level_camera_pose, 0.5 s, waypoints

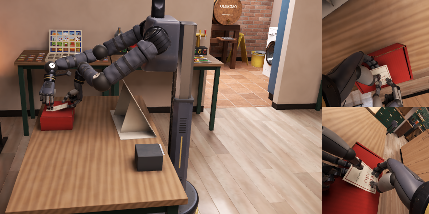R -571 699 1811, 0 100 -1, 6 -1 -100, 17, tips 15 31 124, 24 64 125, 7 63 125, -10 41 66, -22 39 60. L -494 684 1829, -75 52 -41, -48 -85 -20, 17, tips 15 -30 124, 24 -62 126, 6 -62 125, -10 -41 62, -22 -41 56. Base. Camera 790, 2 35 94, 100 -5 0
R357675703500600499506499400017t500500500i500500500m500500500r500500500l500500500 L376671707425552459452415480017t500500500i500500500m500500500r500500500l500500500 B500500500

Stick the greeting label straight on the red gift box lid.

R357677703500600500506500400018t499501500i500501499m500502501 L379671708425552459451415480017t500499500i499498500m500499500r500501504l500501502
